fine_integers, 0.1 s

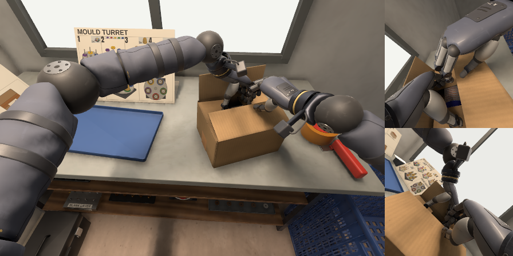R 572 -154 958, 53 20 -82, 68 48 56, 17, tips 16 33 123, 21 65 125, 4 65 125, -12 65 121, -27 67 109. L 604 -110 918, -11 -4 -99, -56 83 2, 90, tips 15 6 124, 21 -99 125, 4 -99 124, -13 -100 121, -28 -100 105. Base. Head 4 46. Camera 129 5 1291, 70 4 -72, 6 -100 0
57229,-15351,95761,12882,23474,6347,1709,1609,3260,12319,2118,6487,12535,434,6452,12528,-1228,6469,12147,-2731,6659,10946,60409,-11015,91751,8797,-28930,165,8980,1537,576,12411,2142,-9900,12511,396,-9908,12427,-1269,-9997,12144,-2801,-9998,10467,0,0,0,617,7999

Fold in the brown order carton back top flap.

56788,-15753,94365,10791,24345,5722,2520,1366,2363,12520,2113,6432,12597,437,6473,12511,-1237,6453,12160,-2718,6684,10949,60451,-10960,91402,8791,-28896,133,8719,1587,369,12483,2066,-9951,12467,396,-9906,12539,-1270,-9967,12123,-2781,-9966,10502,18,0,1,612,7996
